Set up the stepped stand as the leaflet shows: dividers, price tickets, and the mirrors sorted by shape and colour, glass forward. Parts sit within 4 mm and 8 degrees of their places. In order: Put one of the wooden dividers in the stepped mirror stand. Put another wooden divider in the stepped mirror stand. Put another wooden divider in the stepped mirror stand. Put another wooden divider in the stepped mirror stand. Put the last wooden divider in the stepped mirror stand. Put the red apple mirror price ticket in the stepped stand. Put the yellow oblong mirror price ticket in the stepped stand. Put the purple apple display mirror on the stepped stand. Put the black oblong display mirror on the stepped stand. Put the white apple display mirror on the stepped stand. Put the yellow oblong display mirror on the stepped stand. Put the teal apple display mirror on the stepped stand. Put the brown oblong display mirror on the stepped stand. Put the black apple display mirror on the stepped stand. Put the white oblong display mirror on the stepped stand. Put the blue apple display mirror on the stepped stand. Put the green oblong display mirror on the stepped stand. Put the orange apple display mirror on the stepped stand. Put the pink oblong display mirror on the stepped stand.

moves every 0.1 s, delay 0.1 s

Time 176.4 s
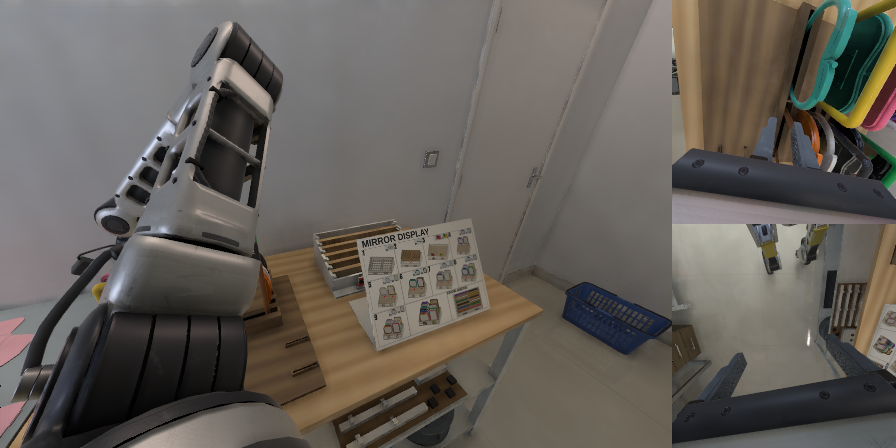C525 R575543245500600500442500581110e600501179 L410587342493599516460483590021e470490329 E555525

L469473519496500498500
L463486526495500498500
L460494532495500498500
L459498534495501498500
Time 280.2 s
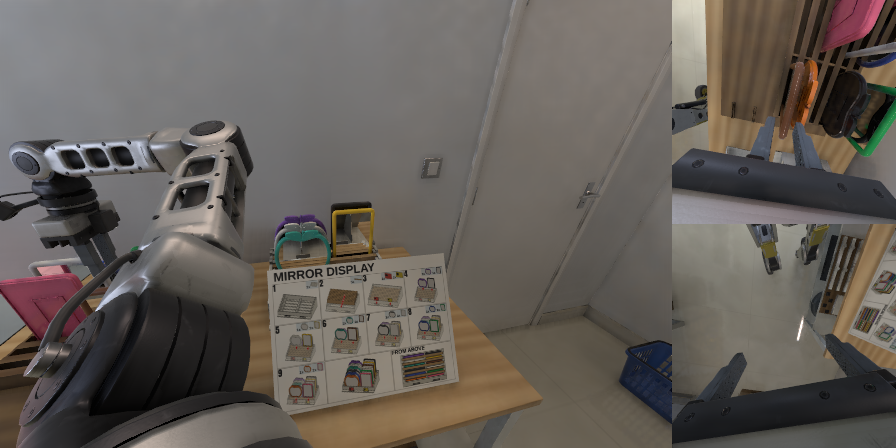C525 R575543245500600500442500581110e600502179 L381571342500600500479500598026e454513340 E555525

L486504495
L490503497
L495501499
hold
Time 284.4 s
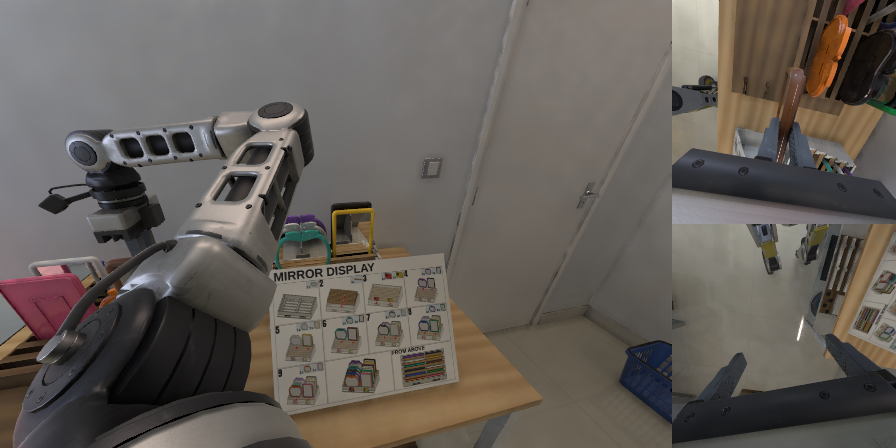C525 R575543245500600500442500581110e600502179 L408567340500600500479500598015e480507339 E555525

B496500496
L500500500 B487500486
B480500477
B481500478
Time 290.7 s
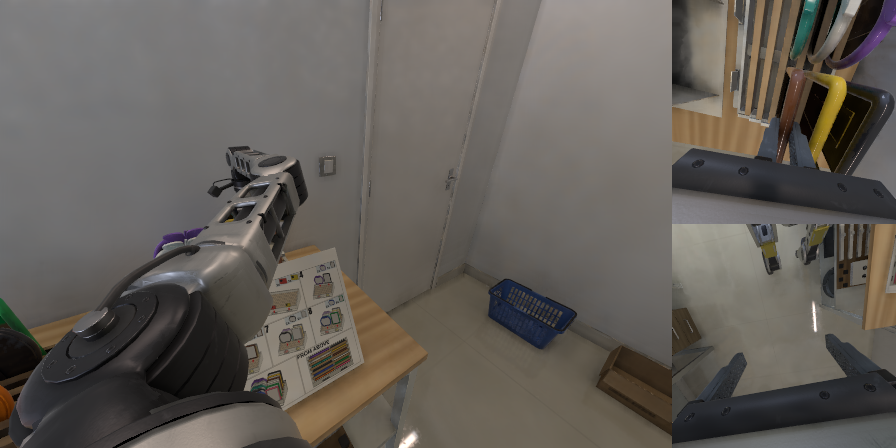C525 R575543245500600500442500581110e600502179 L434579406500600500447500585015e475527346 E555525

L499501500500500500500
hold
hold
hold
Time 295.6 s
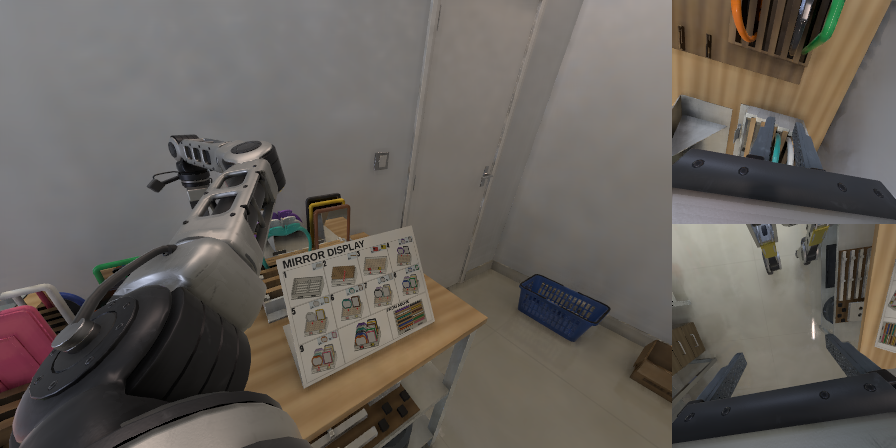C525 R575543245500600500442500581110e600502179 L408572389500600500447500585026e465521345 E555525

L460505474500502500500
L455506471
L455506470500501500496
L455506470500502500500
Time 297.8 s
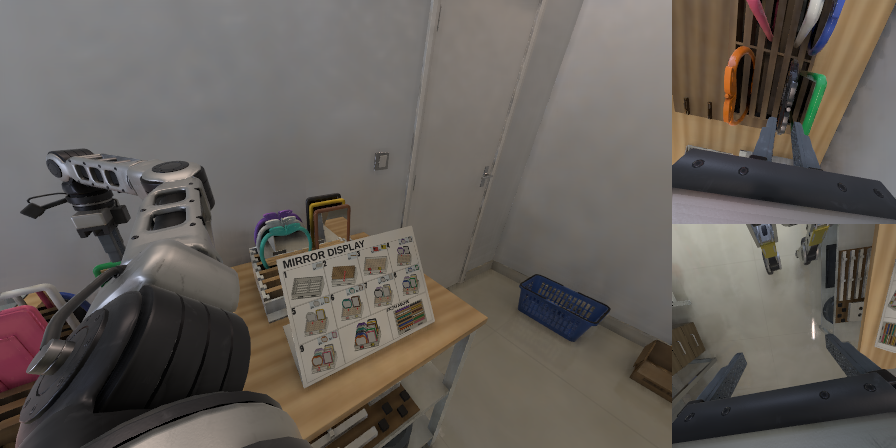C525 R575543245500600500442500581110e600502179 L368577362500600500451500587022e436527337 E555525

L499508503
L499517505
L499524504
L500526502
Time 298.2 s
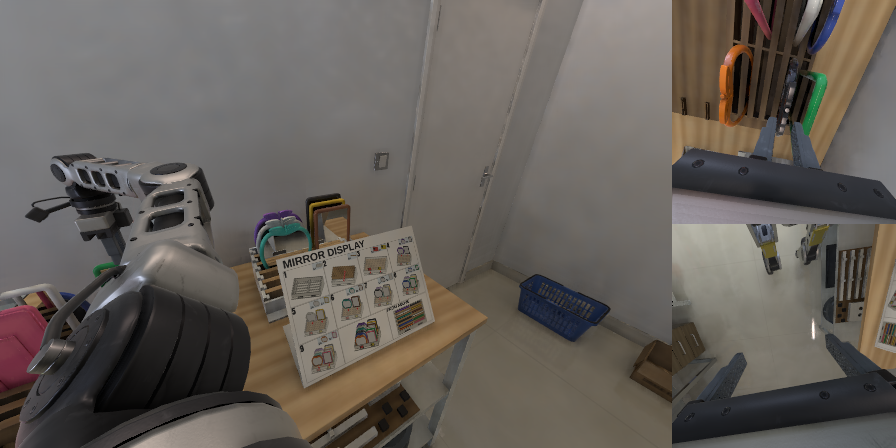C525 R575543245500600500442500581110e600502179 L368580363500600500451500587022e435528337 E555525

L500526500
L500526500
L500526500
L500525500
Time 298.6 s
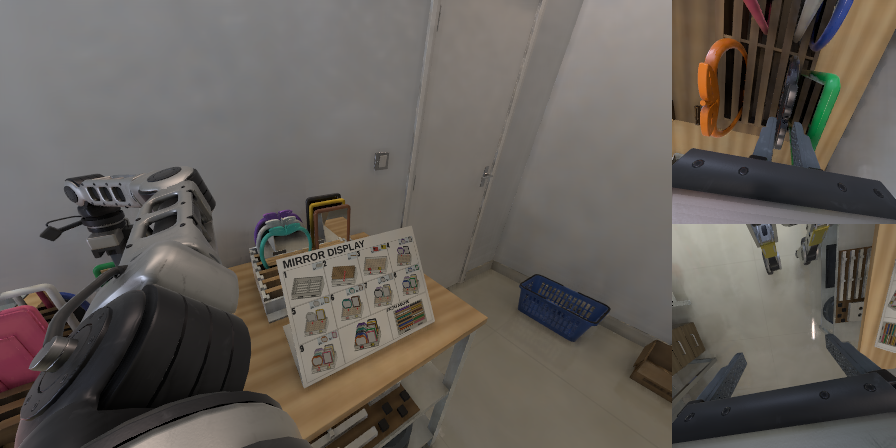C525 R575543245500600500442500581110e600502179 L368591364500600500451500587022e435530337 E555525

L500520499
L500514500
L500508500
hold
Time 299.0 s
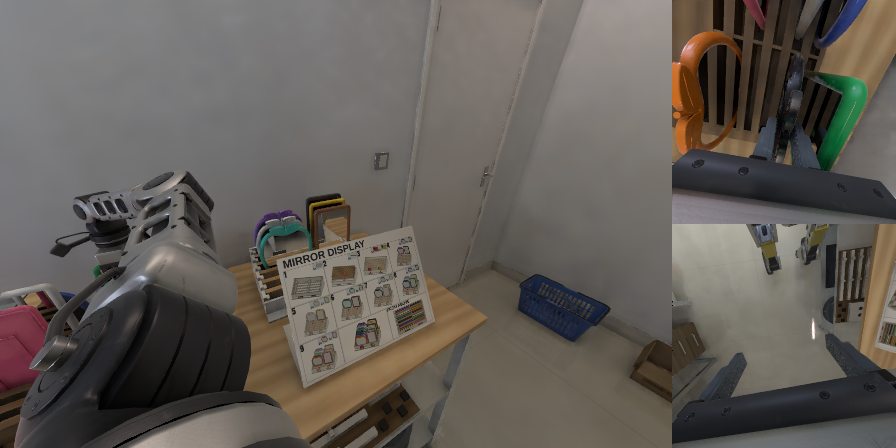C525 R575543245500600500442500581110e600502179 L368600364500600500451500587022e434532337 E555525

hold
L501500500500500500478
hold
hold
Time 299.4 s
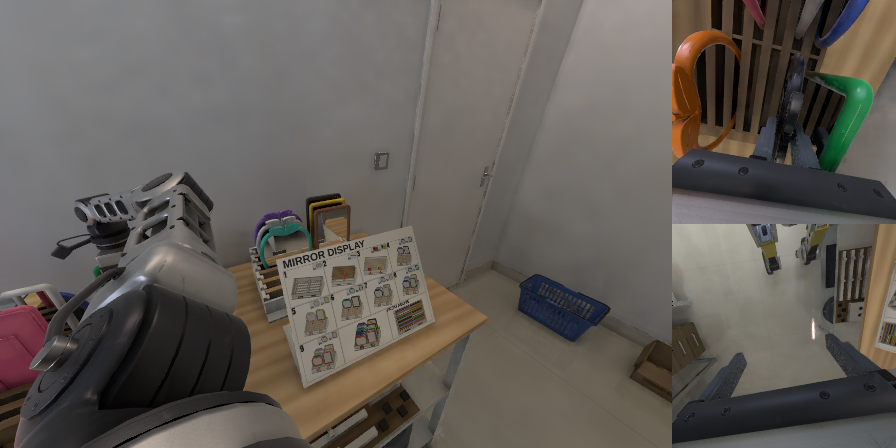C525 R575543245500600500442500581110e600502179 L368601364500600500451500587018e434532337 E555525

hold
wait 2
L500488500
L500476500
L500465499501500500500
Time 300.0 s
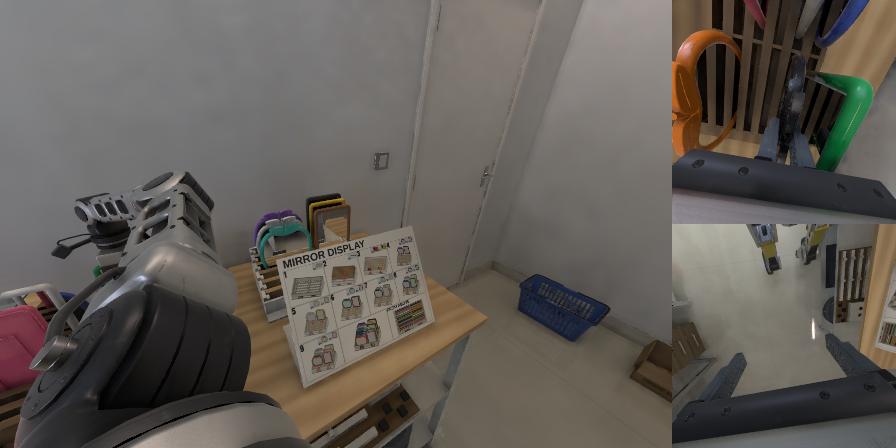C525 R575543245500600500442500581110e600502179 L368599364500600500451500587015e434532337 E555525

L501457498502500501500
L502451496504500502500
L504448493505500503500
L505447490506500504500
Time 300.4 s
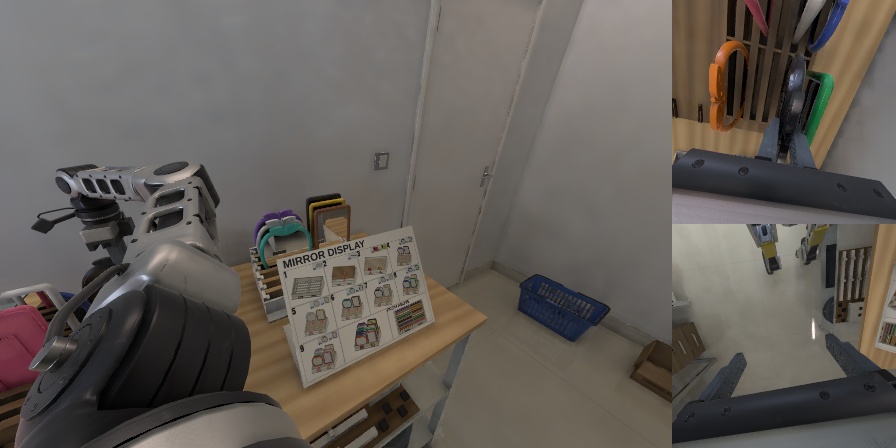C525 R575543245500600500442500581110e600502179 L369582363499600503451497587015e438527338 E555525

L505447490507500504500
L505450491507500503500
L504455492506500503500
L503465494504500503500
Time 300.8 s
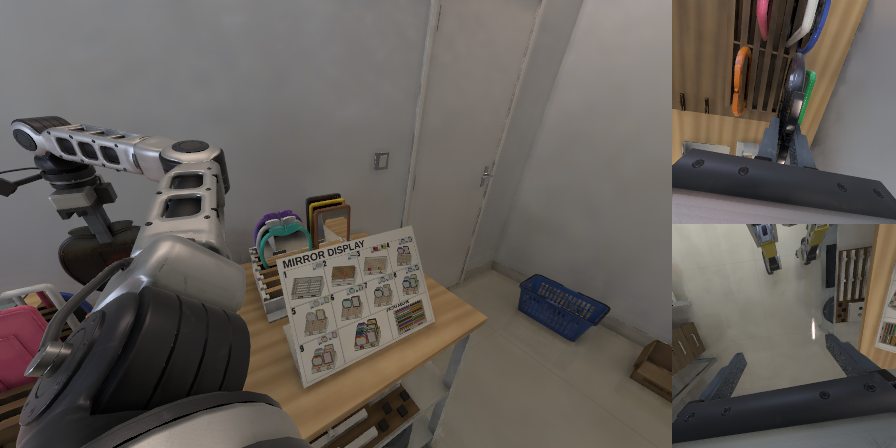C525 R575543245500600500442500581110e600502179 L371559359493599513452485586015e444519339 E555525

L503474495503500502500
L502486498
L500496499
L499500500
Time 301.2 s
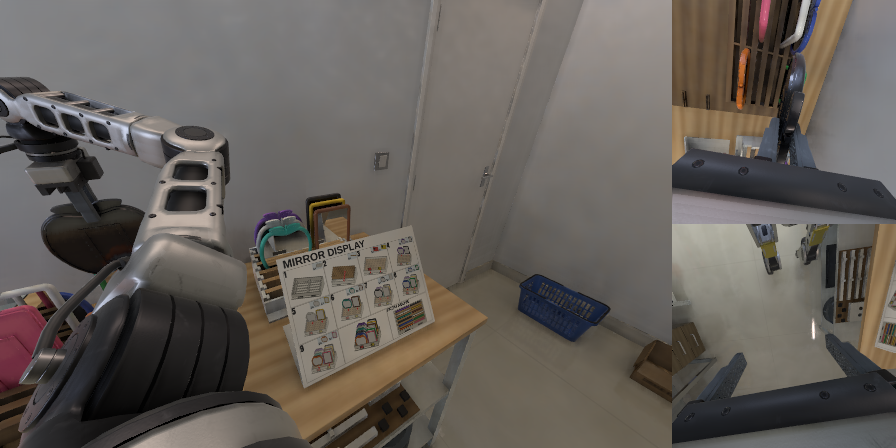C525 R575543245500600500442500581110e600502179 L372548357490598518452479585015e446515339 E555525

hold
L502500500500501501500
L511501499499506501500
L522502499498512502500
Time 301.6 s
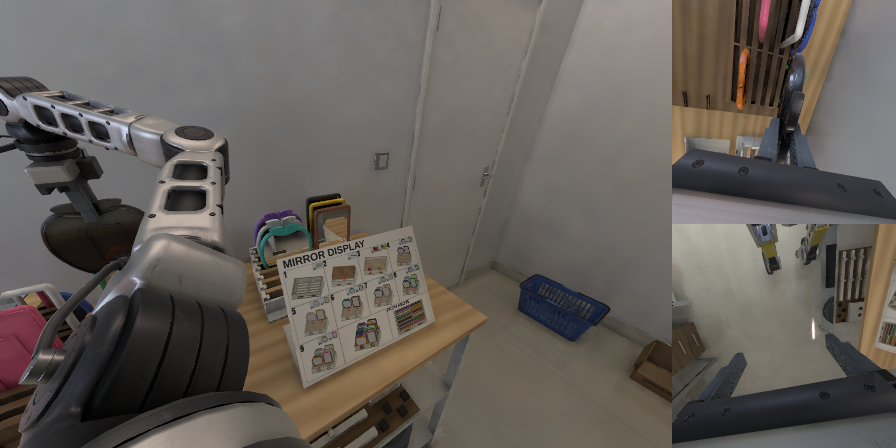C525 R575543245500600500442500581110e600502179 L372548357490598518453479586015e446515339 E555525

L536504499497520503500
L546505500495528503500
L548506501494533503500
L546506503495534504500
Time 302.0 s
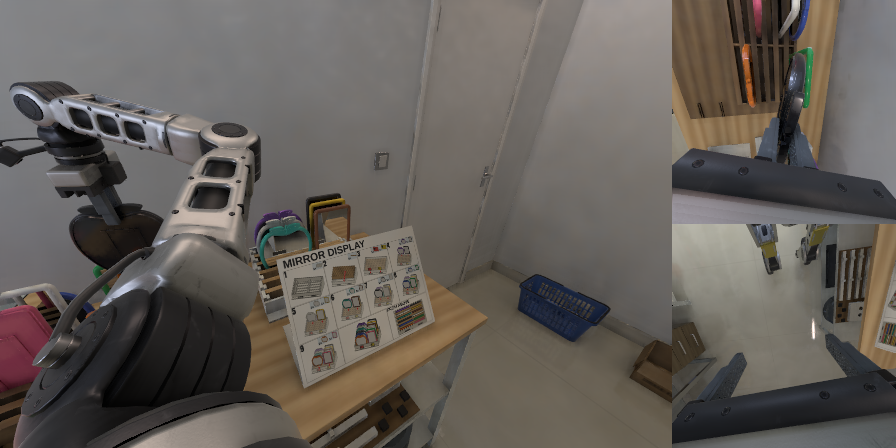C525 R575543245500600500442500581110e600502179 L386550357491598516479482596015e461514342 E555525

L544506506495535504500e541503501
L542505508495535503500
L539505509495535503500
L537505510496535503500
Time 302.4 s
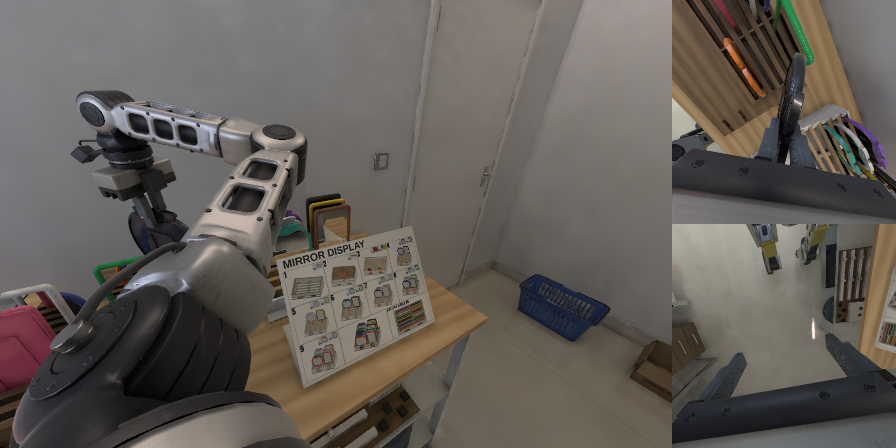C525 R575543245500600500442500581110e600502179 L405552359493599513531490595015e478515343 E555525

L536504512496535503500
L534504514496535503500
L533504517497535502500
L532505518497535502500
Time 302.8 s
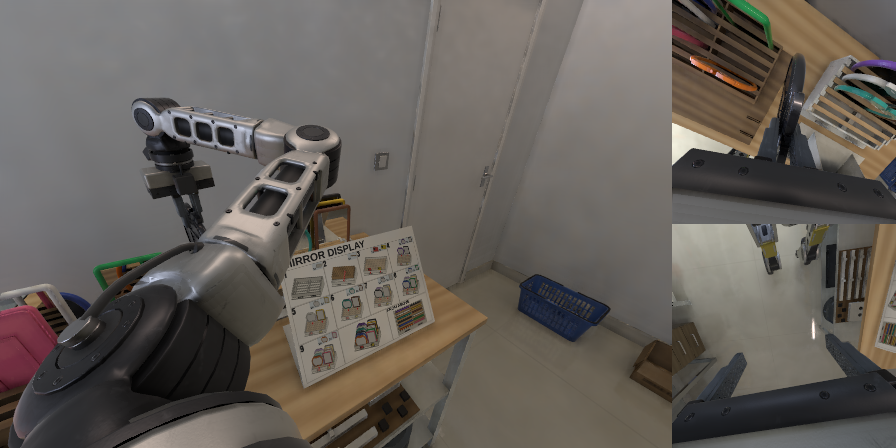C525 R575543245500600500442500581110e600502179 L420555364494599510574498567015e492515340 E555525

L531505519497535502500
L530504521497535502500
L529504523497535502500
L528505525497535501500
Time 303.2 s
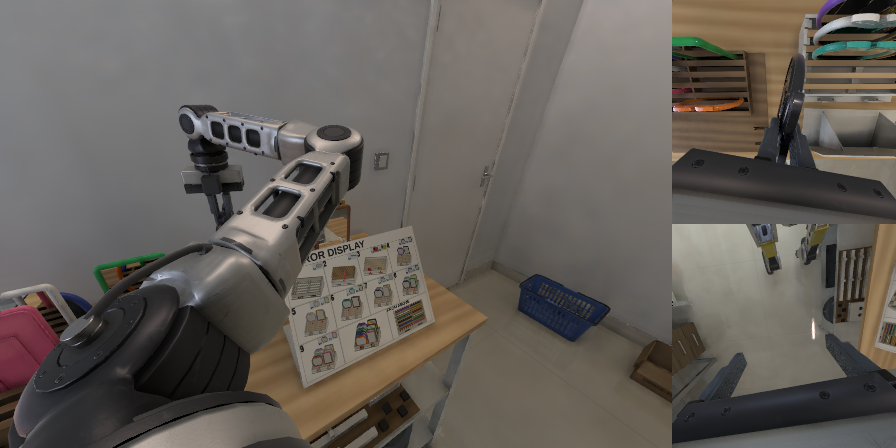C525 R575543245500600500442500581110e600502179 L434557373496600508598503521015e499514337 E555525

L527509527497535501500
L527513529497535501500
L526518532498535500500
L525521534498535500500e494512507
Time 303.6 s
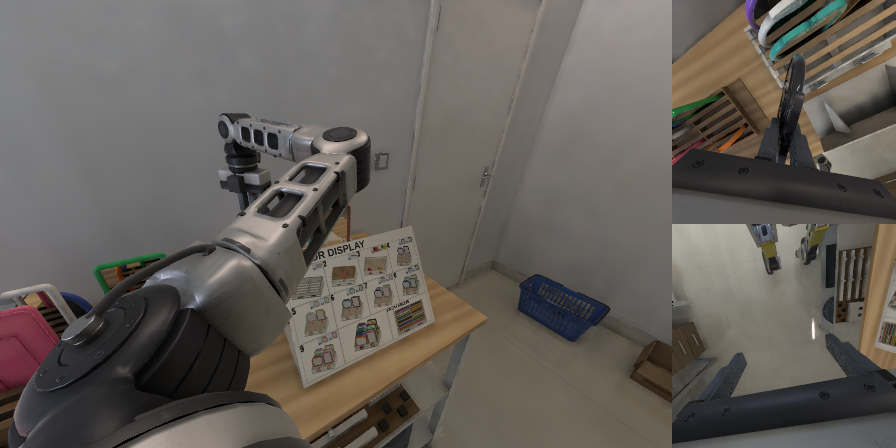C525 R575543245500600500442500581110e600502179 L445561385497600504595504468015e502515336 E555525

L524523537498534500500
L523524538498531499500
L519521534498526499500
L515518529499520499500
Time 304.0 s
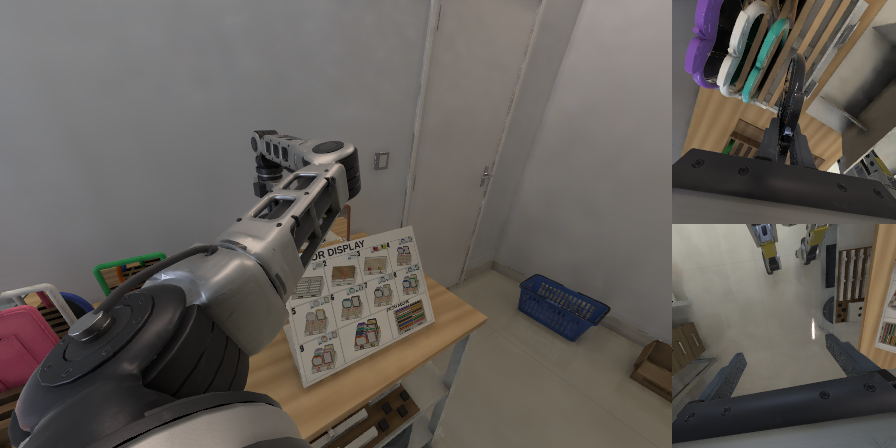C525 R575543245500600500442500581110e600502179 L456571400499600501567502426015e497521340 E555525

L510513521500513499500
L506508514500508499500
L503503507
L501501502500501500500
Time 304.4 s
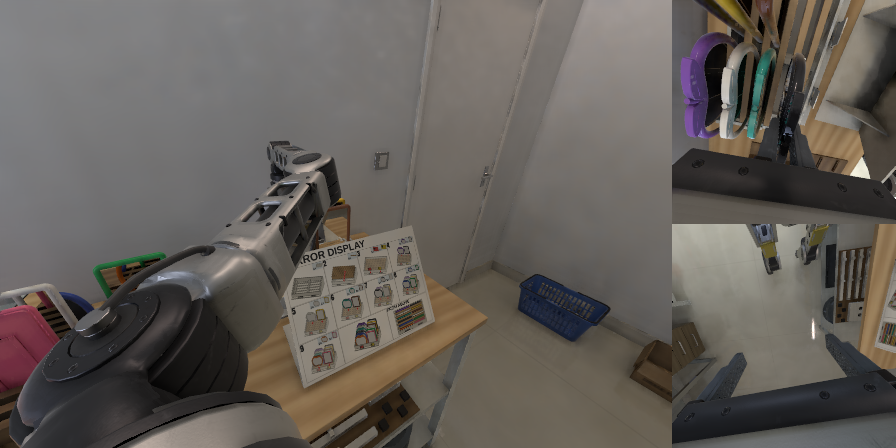C525 R575543245500600500442500581110e600502179 L461577410500600500549500413015e489525344 E555525

hold
hold
L499499500
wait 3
L499503501
L497508502
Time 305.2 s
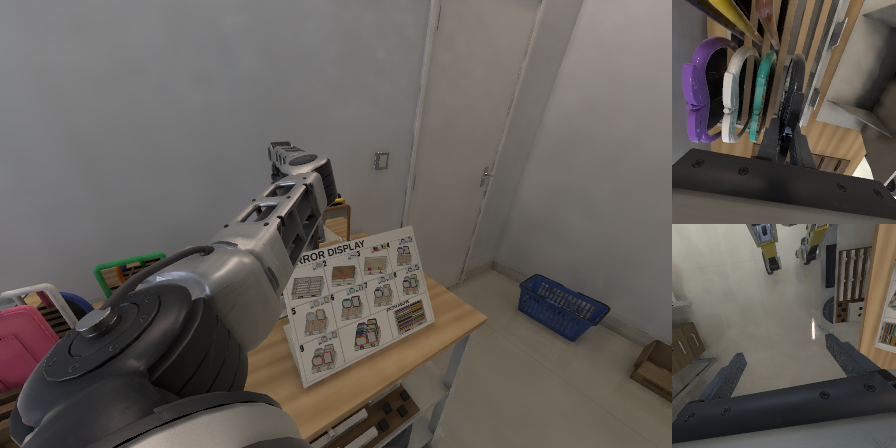C525 R575543245500600500442500581110e600502179 L461577410500600500548500412015e488526344 E555525

L497510502
L497508502
L497505504
L496504506
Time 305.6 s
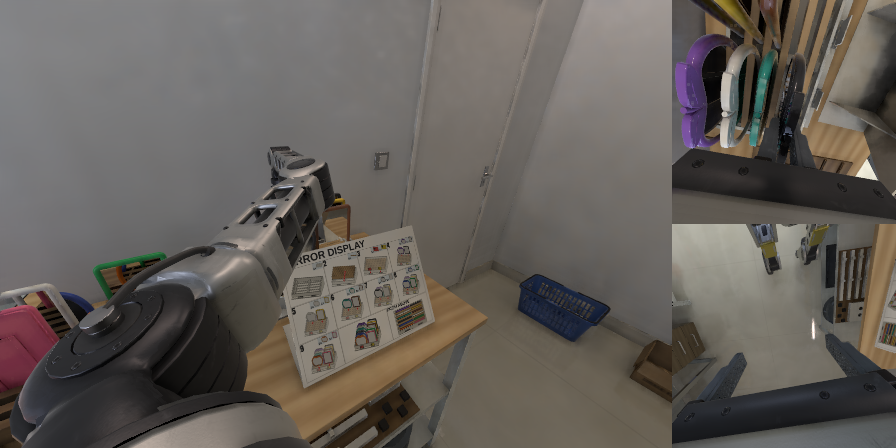C525 R575543245500600500442500581110e600502179 L460581411500600500548500412015e487528344 E555525

L498507505
L499510501501500500500
L501515500
L501518499
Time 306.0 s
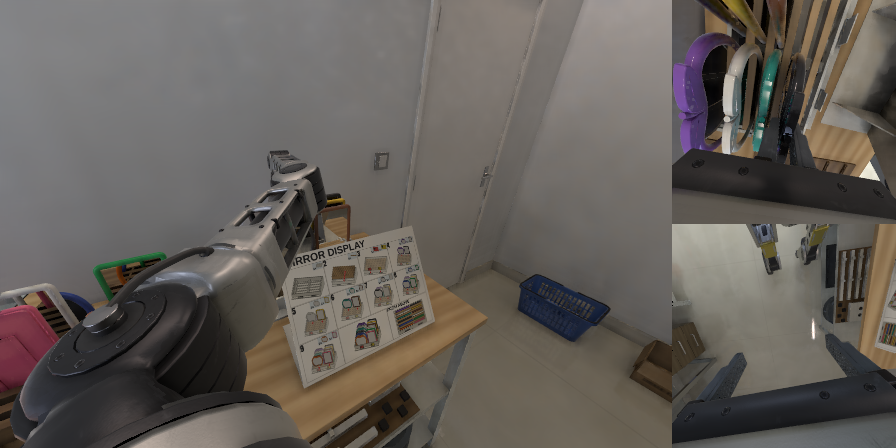C525 R575543245500600500442500581110e600502179 L459584413500600500548499412015e484530345 E555525

L500519499
L500517499
L501513499
L501509500
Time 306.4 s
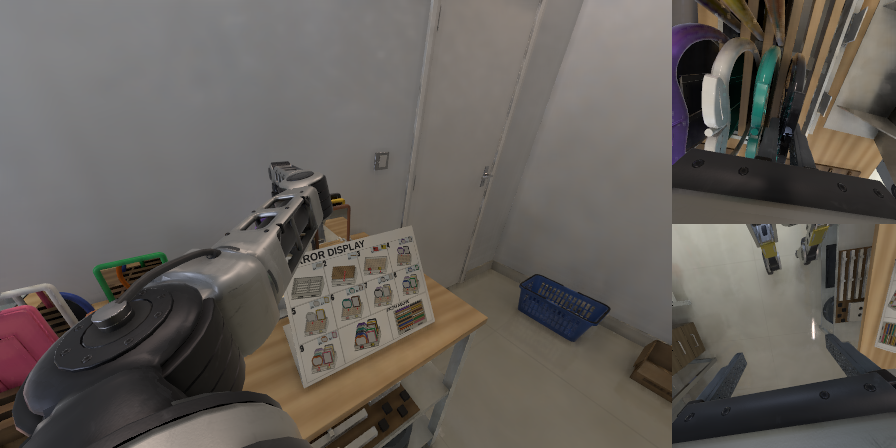C525 R575543245500600500442500581110e600502179 L459592412500600500548500412015e486533345 E555525

L500505500
hold
hold
L500501500500500500510
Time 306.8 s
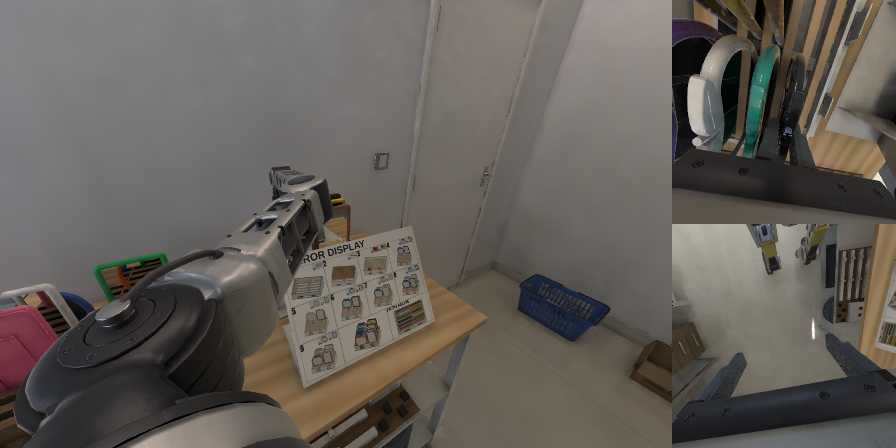C525 R575543245500600500442500581110e600502179 L459594412500600501548501412015e486535345 E555525

L500501500500500500506
hold
hold
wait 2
L500488500
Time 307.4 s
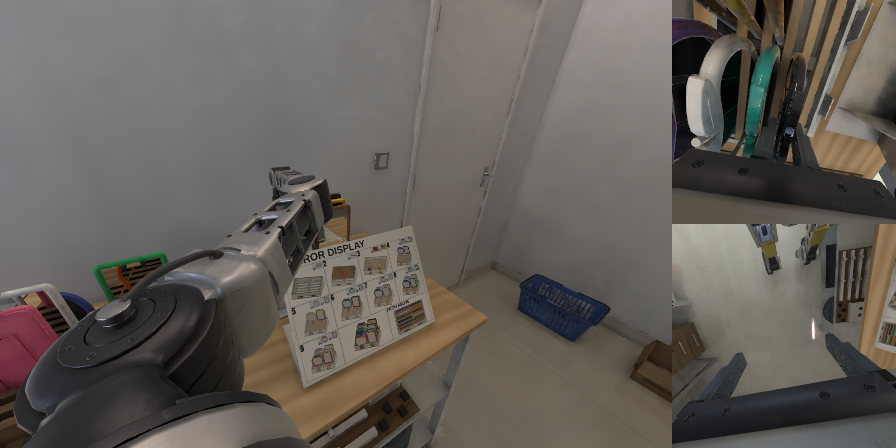C525 R575543245500600500442500581110e600502179 L459594412500600501548501412021e487535345 E555525

L500477500
L500469500
L499466499
L496468497
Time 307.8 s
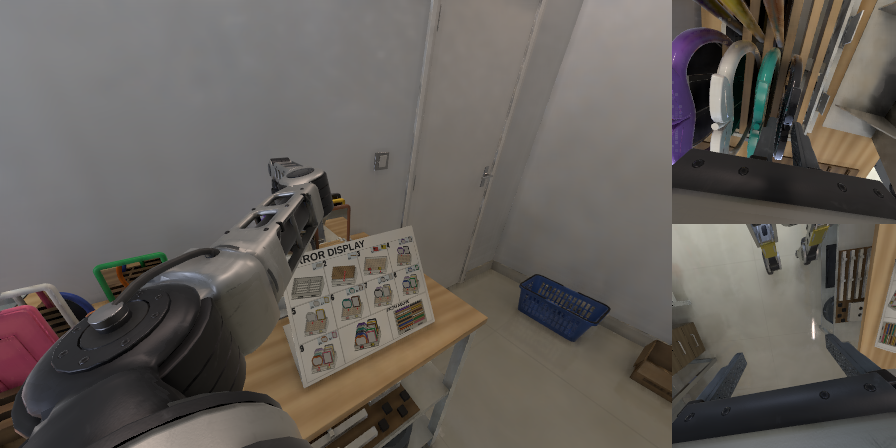C525 R575543245500600500442500581110e600502179 L459586412500600501548501412021e486531345 E555525

L490473494
L477482488499500500500
L466491482
L460496478
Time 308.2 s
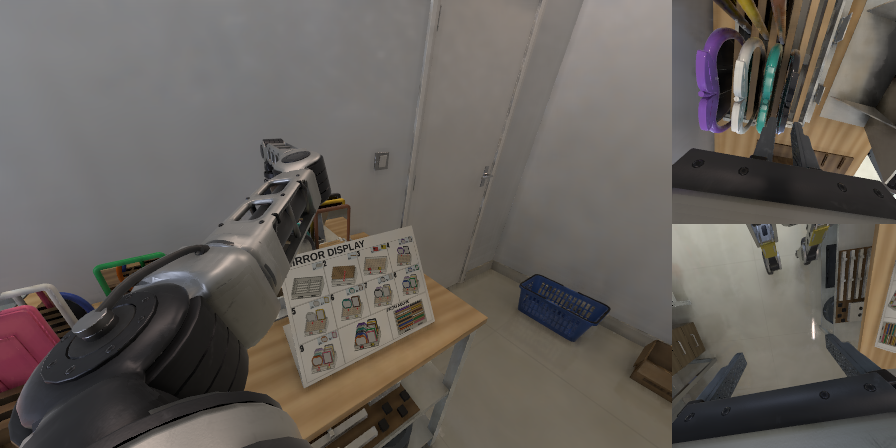C525 R575543245500600500442500581110e600502179 L454574409500600500548500412021e485524344 E555525

L461496478
L468496482
L476498487
L487499493
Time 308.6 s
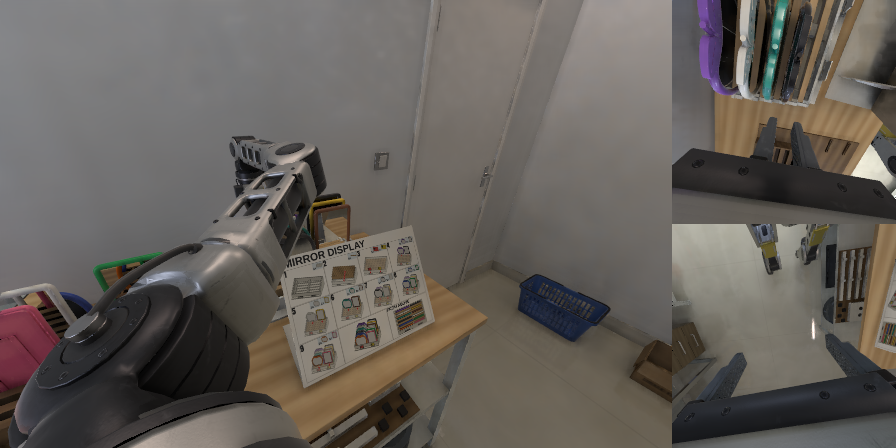C525 R575543245500600500442500581110e600502179 L439573401500600500548500412021e483521344 E555525

L496500497
hold
hold
hold
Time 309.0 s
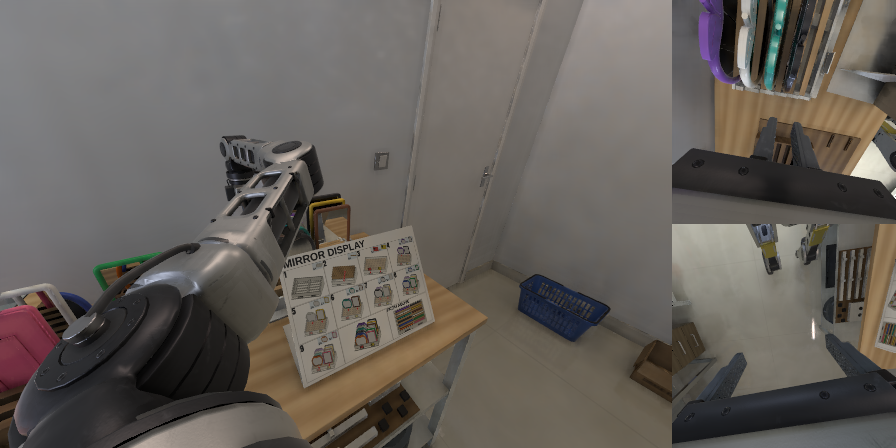C525 R575543245500600500442500581110e600502179 L435572399500600500548500412021e482520344 E555525

B494500500
B483500500
B470500500
B458500500
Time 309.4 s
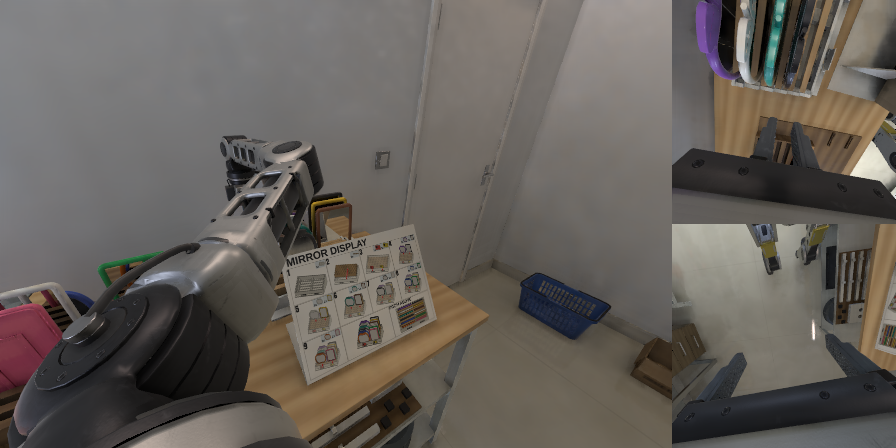C525 R575543245500600500441500581110e601502179 L435572398500600500548500412021e483520344 E555525

B448500500
B441500500
B437500500
B435500500
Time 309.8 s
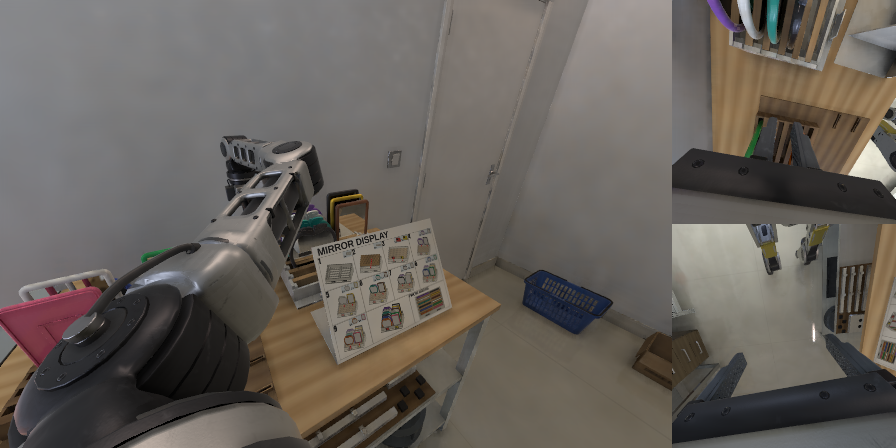C525 R575543245500600500442500581110e603502181 L435572399500600500548500412021e485521346 E555525

B435500500
B439500500
B445500500
L501500501 B453500500
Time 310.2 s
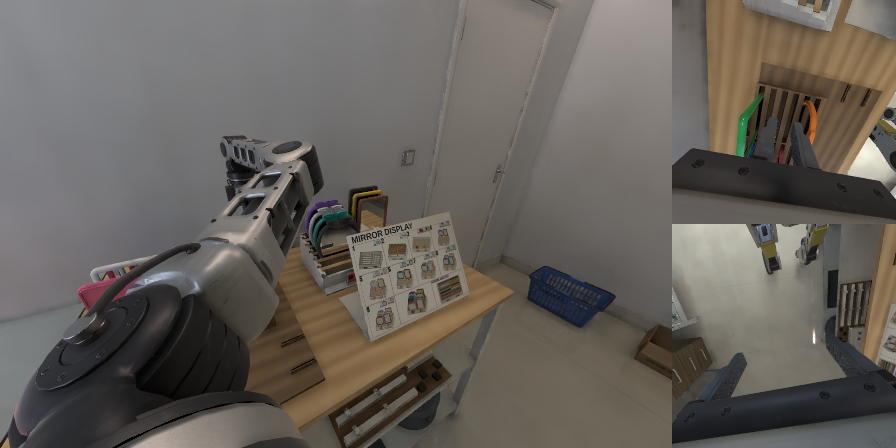C525 R575543245500600500442500581110e603502181 L435572399500600500548500412021e485521346 E555525

B463500500
B474500500
B487500500
hold
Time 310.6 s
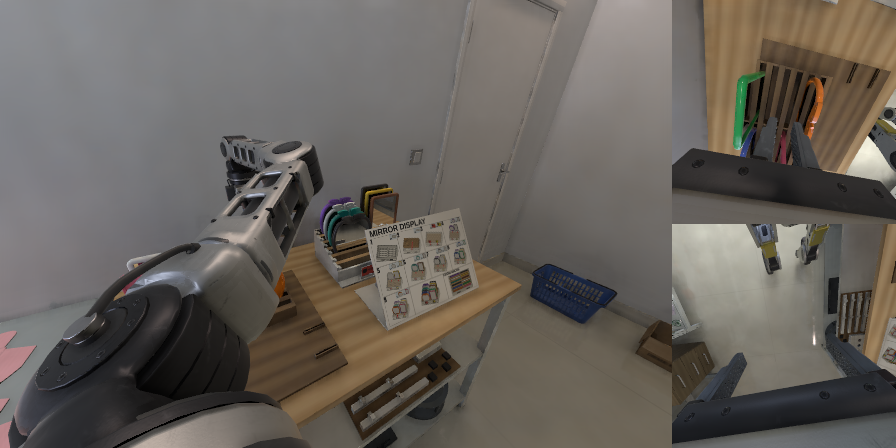C525 R575543245500600500442500581110e601502180 L435572399500600500548500412021e483521345 E555525

hold
L494500498500492500500 B500500500
L485500494500484500500
L477500490500475500500
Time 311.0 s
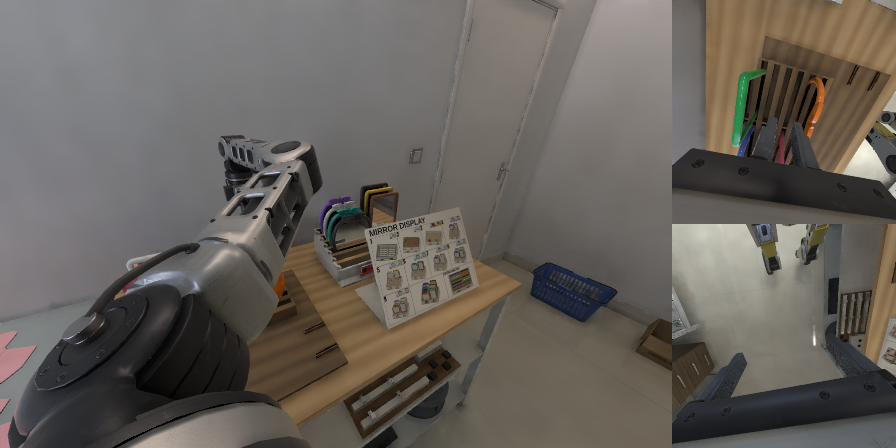C525 R575543245500600500442500581110e600502179 L433572398500600500555500416021e481520344 E555525

L474500490500468500500
L475500490500464500500
L475500490500463500505
L476500491500463500500
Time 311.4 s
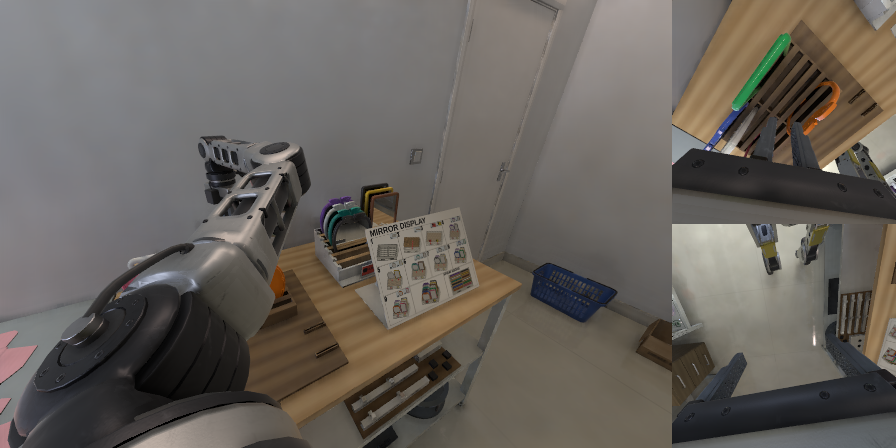C525 R575543245500600500442500581110e600502179 L423572394500600500587500451021e477521345 E555525

L478501491500463500500
L479501492500463500500
L479500492500463500500
L479500492500463501500
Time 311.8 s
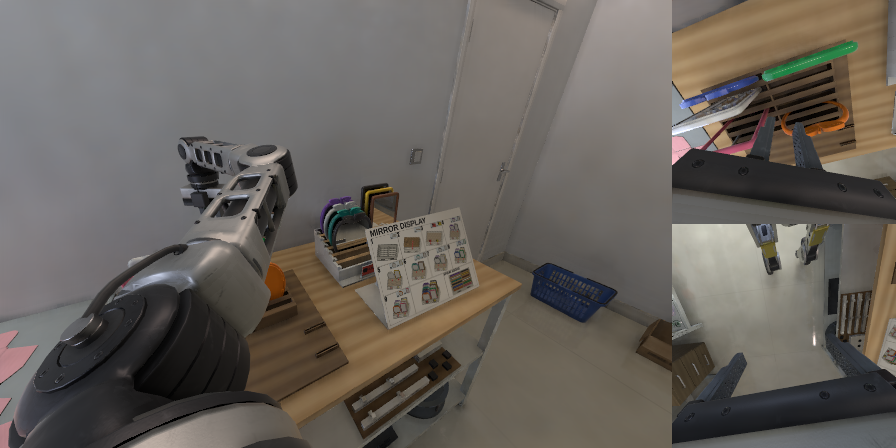C525 R575543245500600500442500581110e600502179 L413573390501600500600499504026e471522345 E555525

L480500492499463501500
L481500492500463500500
L480500492500463500500
L480500492500463500500
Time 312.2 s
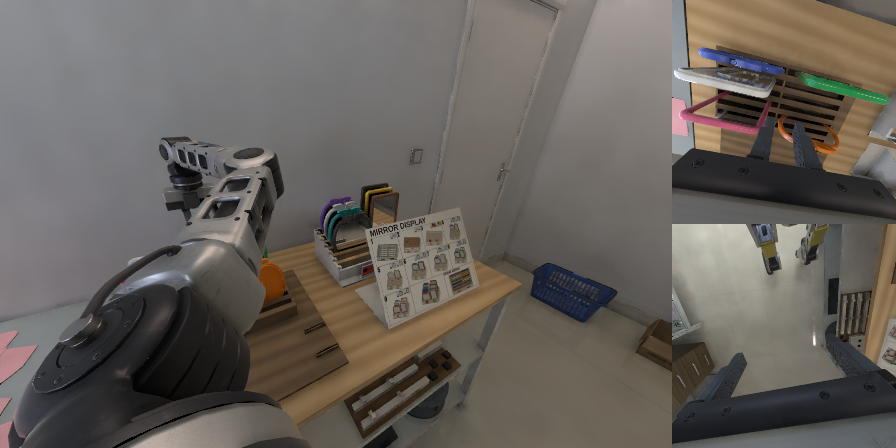C525 R575543245500600500442500581110e600502179 L405572386500600500583500556026e465523345 E555525

L480500492500463500500
L480500492500463500500
L479500491500463500500
L478501491500463500500
